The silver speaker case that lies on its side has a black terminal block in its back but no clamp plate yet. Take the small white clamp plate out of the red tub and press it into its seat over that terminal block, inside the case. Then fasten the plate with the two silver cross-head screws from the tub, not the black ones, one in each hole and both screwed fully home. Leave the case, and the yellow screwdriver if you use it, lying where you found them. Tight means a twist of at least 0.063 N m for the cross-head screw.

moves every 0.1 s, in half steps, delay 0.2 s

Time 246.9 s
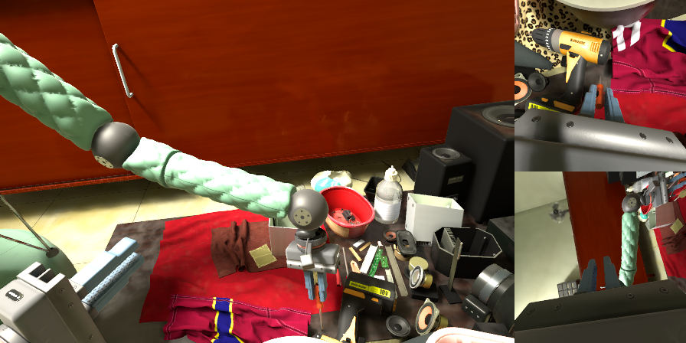C532 R456570321546500589500600500014e315614290 L518666370505595470410518540016e402587433

L498502499500500500508
hold
L499502502
L501502503
L503504508502500501508
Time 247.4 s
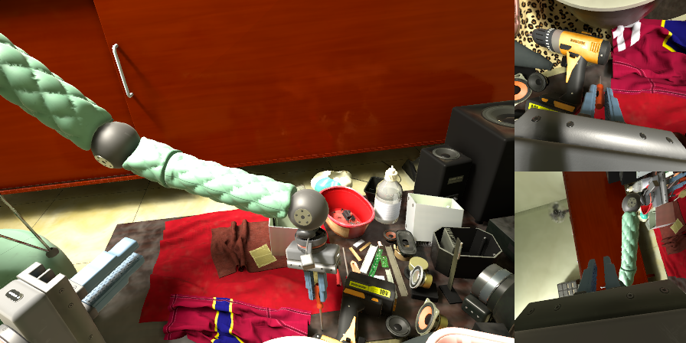C532 R456570321546500589500600500014e315614290 L518666370505595470410518540016e402586433

L504506511503500499500
L506508516505500498500
L509510519508498497500
L512514523511498496500
L512514523513498495500
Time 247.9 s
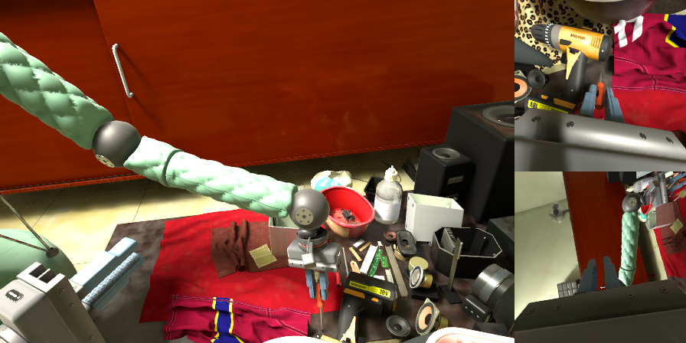C532 R456570321546500589500600500014e315614290 L520668373506596471410518540016e402586433

L512516523516498494500
L513516521517496492500
L513518521515496491500
L511520520514498493500
L512520518513498495500
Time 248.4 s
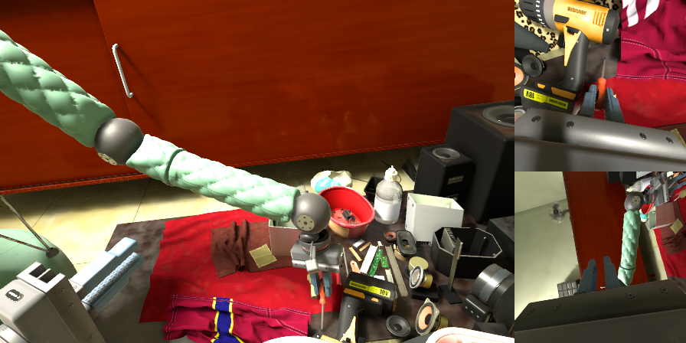C532 R456570321546500589500600500014e315614290 L523672378511598482410517540016e404584433

L511520516511498496500
L510520513
L510522513503500499500
L510522511
L509522510
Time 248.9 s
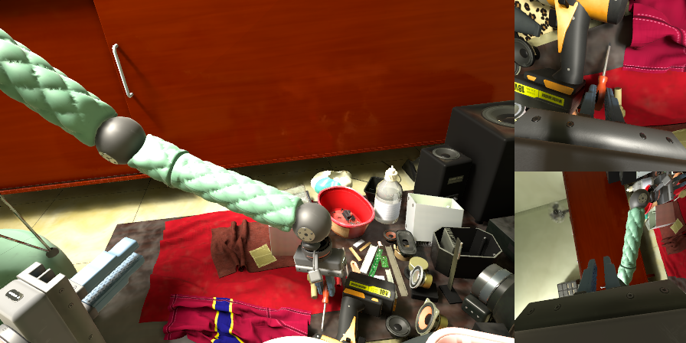C532 R456570321546500589500600500014e315614290 L526678383515599492410517540016e407582430

L508520508501500498500
L507518505
L503516503
L501512503
L501508503
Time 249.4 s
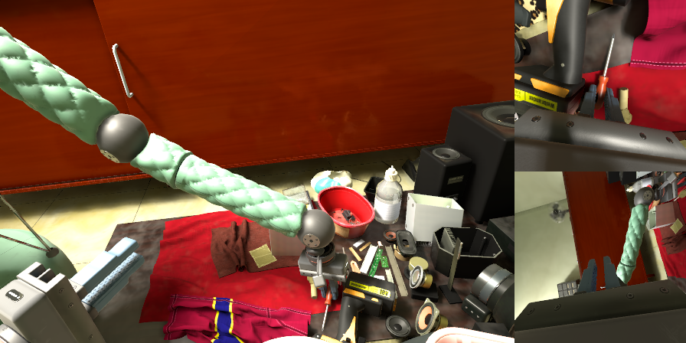C532 R456570321546500589500600500014e315614290 L529685385516598492410517540016e411579426

L502502501
L500502500
hold
hold
L498498499500500500510
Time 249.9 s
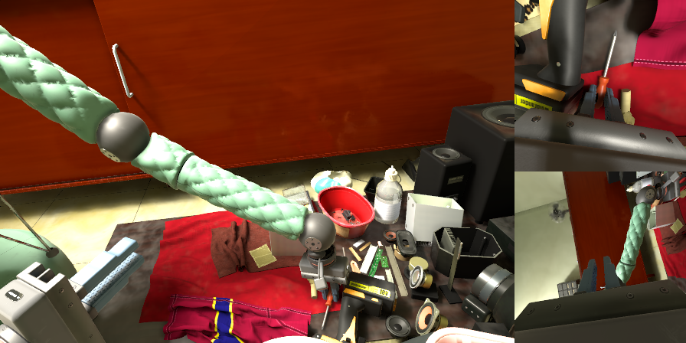C532 R456570321546500589500600500014e315614290 L529687386516598492410517540016e413577423

L498498499500500500508
hold
hold
hold
hold
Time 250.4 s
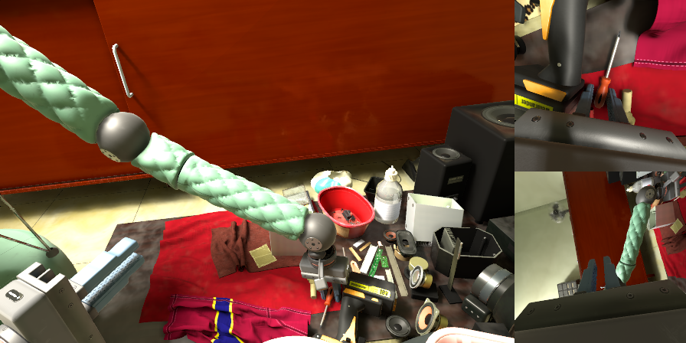C532 R456570321546500589500600500014e315614290 L529687385515599493410517540024e413577423

hold
L497490501
L496480500
L495468502
L495464502
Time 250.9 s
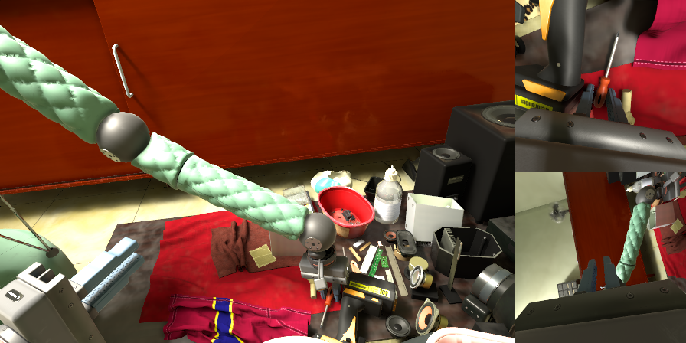C532 R456570321546500589500600500014e315614290 L529687386515599493410517540024e412578424

L497478503
hold
hold
hold
L499494502
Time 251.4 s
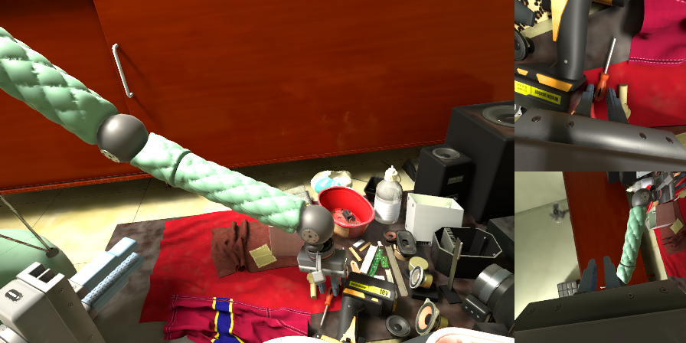C532 R456570321546500589500600500014e315614290 L528682386516599493410517540024e409580429

R499490502e504494500 L497488501e502490494
R499476502e504480500 L498476499e503476493
R497462501e504466500 L500460500e506460492
R498450499e505458498 L499448502e504454495
R500444500e508456497 L499444502e503454497
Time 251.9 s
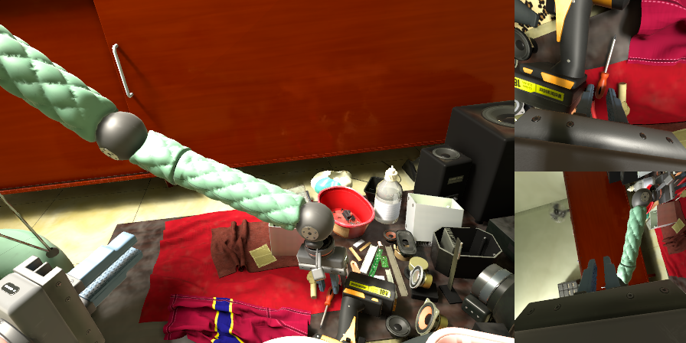C532 R456567321546500589500600500014e315612289 L528678386516599493410517540024e409579429

R499446502e508458497 L500446500e504454495
R499454502e504460500 L500454500e505456493
R500460500e502460501 L497460501e507456490
R500458500e504458502 L497458501e505454489
R497454501e504456500 L500454500e506452492
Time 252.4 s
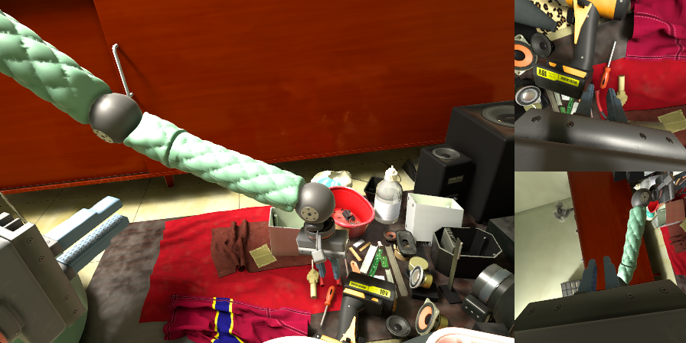C532 R456554321546500589500600500014e315601289 L528665386516598493410517540024e409568430

R497454501e504458500 L500454500e506452492
R499460502e503460499 L499458502e507454490
R499458502e504460500 L498456499e507454490
R497462501e502460501 L498460499e507452488
R497472501e500462504 L500472500e510454482
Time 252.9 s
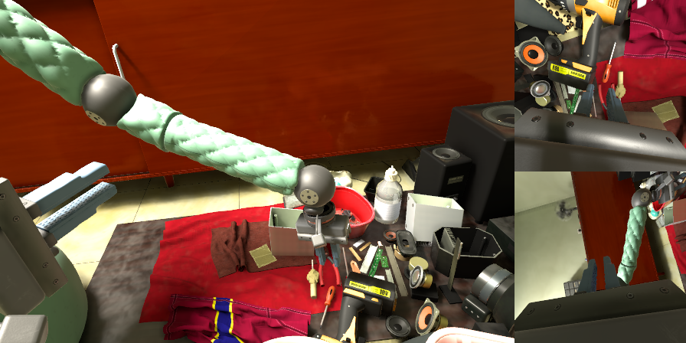C532 R456543321546500589500600500014e315590289 L528654386516599493410517540024e408557430

Re501480503 Le509472484
R500496500
L497496501
hold
hold
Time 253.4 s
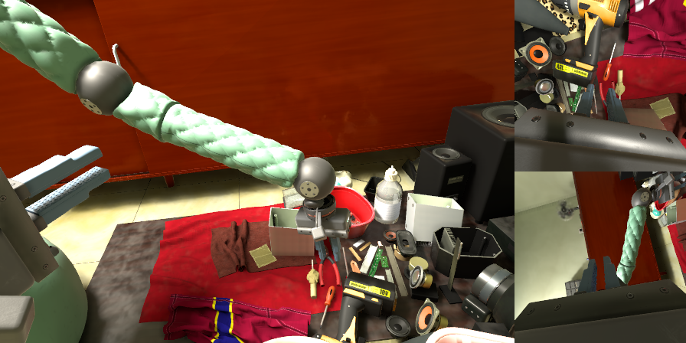C532 R456539321546500589500600500014e314583289 L528651386515599493410517540024e409549429

L493492512500496500500
L487490525497492501503
L478486541490478502500
L472482549484462506500
L469480556476438511500
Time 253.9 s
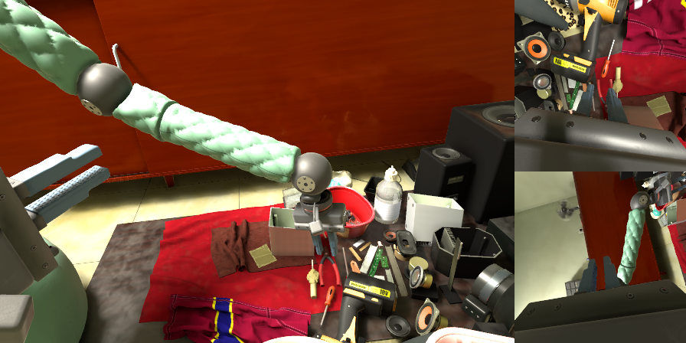C532 R456539321546500589500600500014e315583289 L527649389515598492408517536024e407551432

L469480552469420517500
L469484552466408524500
L470484550465404531500
L470488550467404536500
L470490548468404539500
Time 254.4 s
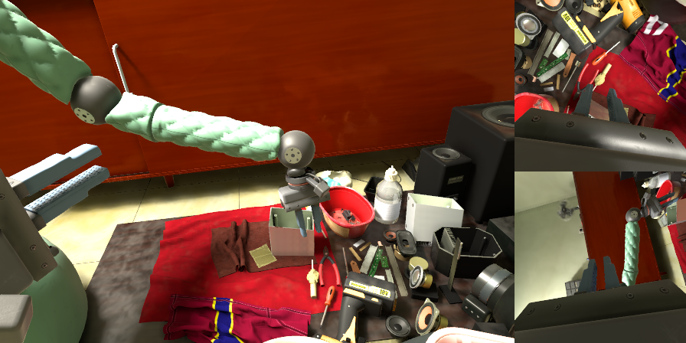C532 R456539321546500589500600500014e314583289 L519645403511596476406502467027e394560443

L469494547469404546500
L470496548470406548500
L470500550473408554500
L472502551473410558500
L472504549475412563500
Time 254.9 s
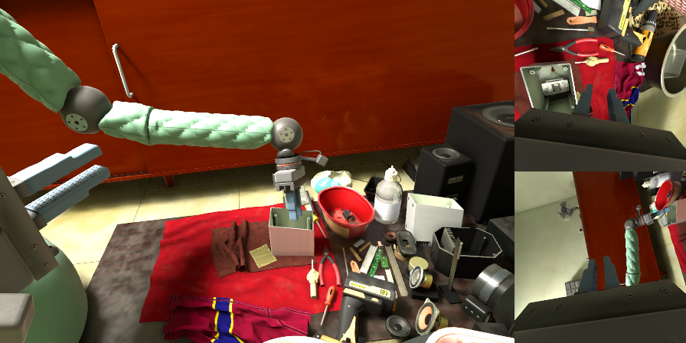C532 R456539321546500589500600500014e315583289 L510644417504589455472458414027e386565442

L471508546476416566500
L473508547479418569500
L473508547480422572500
L473506547482428573500
L470508550484434573500
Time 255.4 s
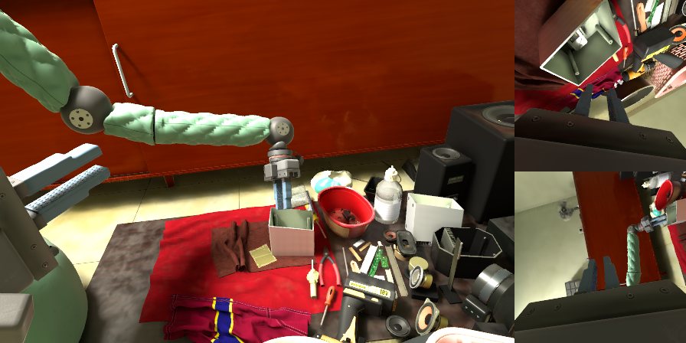C532 R456539321546501589500600500014e315583289 L503646430497577436566453441027e387565441

L472508551488446562500
L475510548493462547500
L476516540495478531500
L483518530498490514500
L489520515500496504500
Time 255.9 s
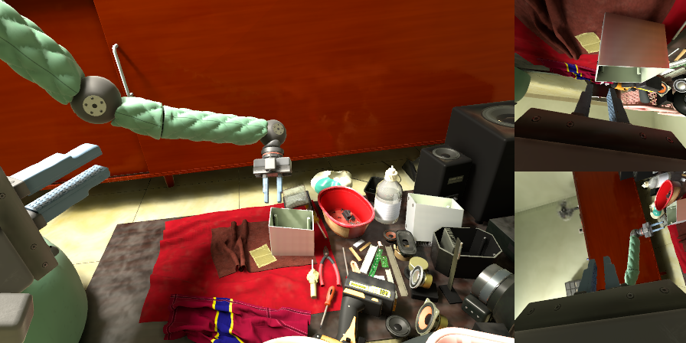C532 R456539321546501589500600499014e315583289 L496650443492565424599497487027e392561446

L494518499
L496510494
hold
hold
hold
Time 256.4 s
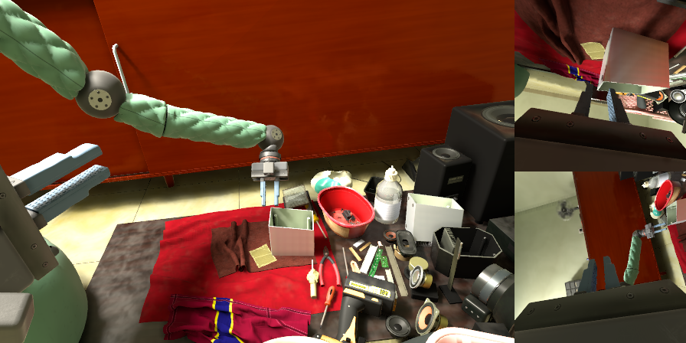C532 R456539321546501589500600499014e315583289 L494654445492564424599500490027e395558449

hold
L501496498
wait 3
L499506487
L498516475500502500500
L497520471
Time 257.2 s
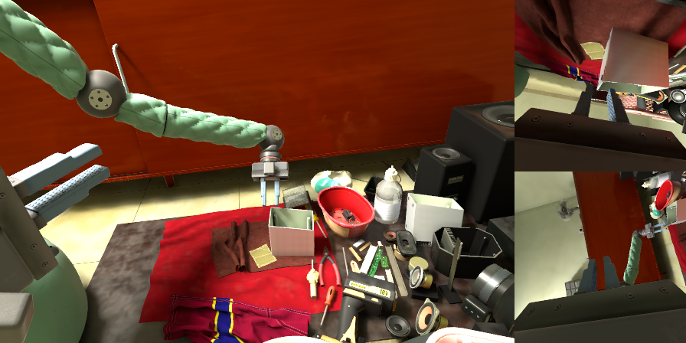C532 R456539321546501589500600499014e315583289 L494655445492564424599500490027e395558449

L498516475
L494518473
L495518476
L496514479
L496508483
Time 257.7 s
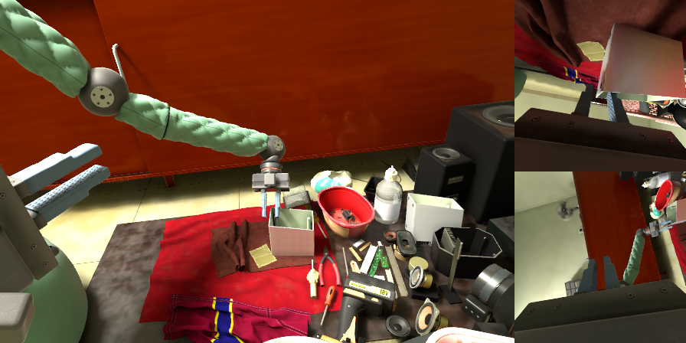C532 R456539321546501589500600499014e315583289 L494661437491564424599501489027e398556447

L497504488
L499500493
hold
hold
L498496499501500498473
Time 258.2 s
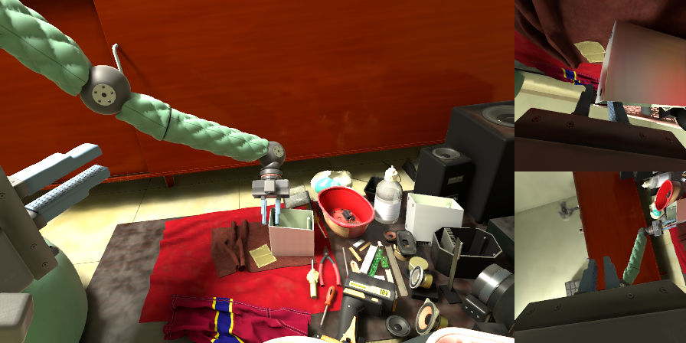C532 R456539321546501589500600500014e315583289 L494664434491564424599501489027e400555446

hold
hold
hold
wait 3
L497494501
hold
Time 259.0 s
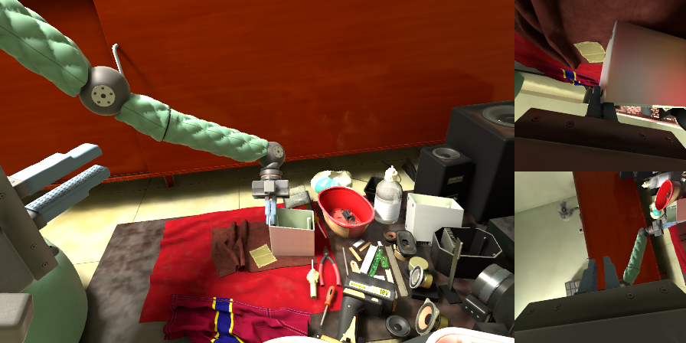C532 R456539321546501589500600500014e315583289 L494664434491565424599500489003e400555445

L497494501500500500500
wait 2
L498494499
hold
L498490499
L498486499
L498482499503500499500
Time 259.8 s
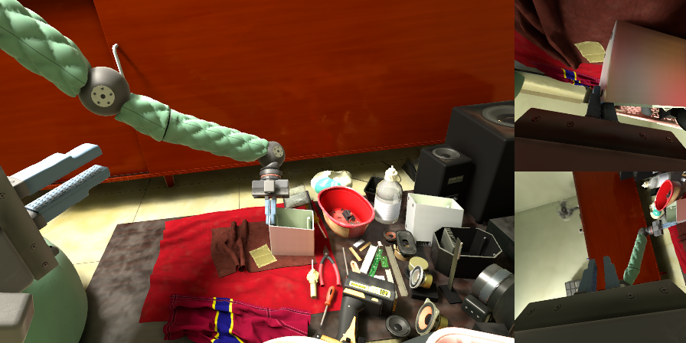C532 R456539321546501589500600499014e315583289 L493664434491565424599500489003e399556445

L496476498504500500500
L498472495512500498500
L499470493520500498500
L498472490530500496500
L498474488537500494500
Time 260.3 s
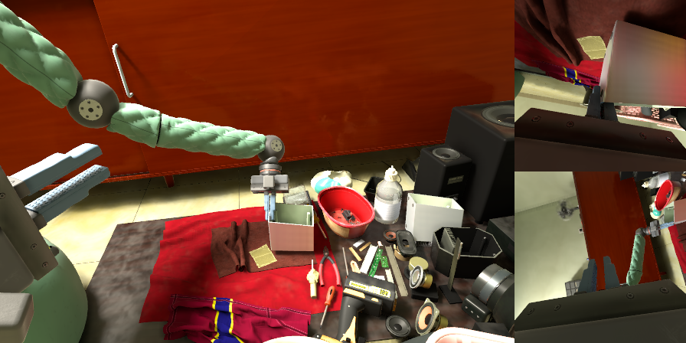C532 R456539321546500589500600500014e315583289 L493659433491570429599501489003e392562442

L497484486544504493500
L498494488551508492500
L497504492554512491500
L496508494559516489500
L496514500561520485500
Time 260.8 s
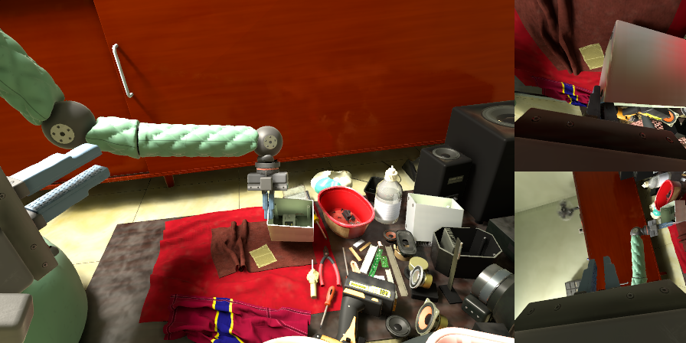C532 R456539321546500589500600500014e315583289 L493655431494592462599501486003e377571434

L494522504560524482500
L495528511558528481500
L496530515557532479500
L498532521552534476500
L498534521548536475500
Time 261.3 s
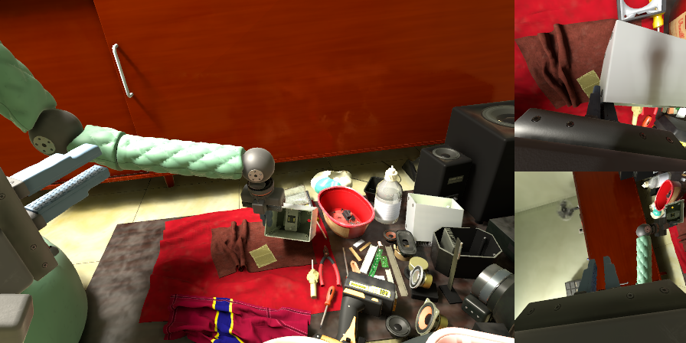C532 R456539321546500589500600500014e315583289 L492661432506598517594500465003e368575433

L500532524539536475500
L502528527532536477500
L503524528524536480500
L506516527515536485500e484496547
L507508525508534491500e488494554
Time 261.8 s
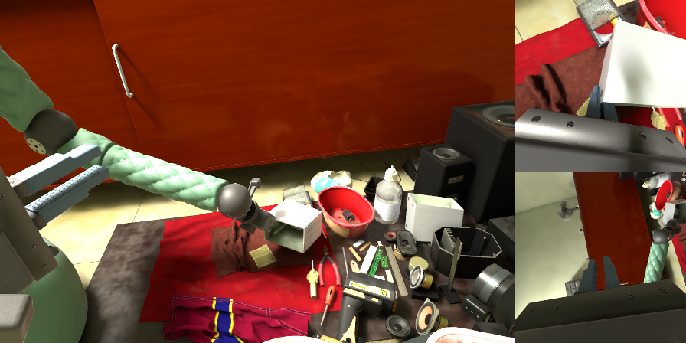C532 R456539321546500589500600500014e315583289 L492670438537582545577500436003e359577440

L508502523504532495500
L507502520501530498500
L507504518498526499500
L507508514498522499500
L506508511501518498500
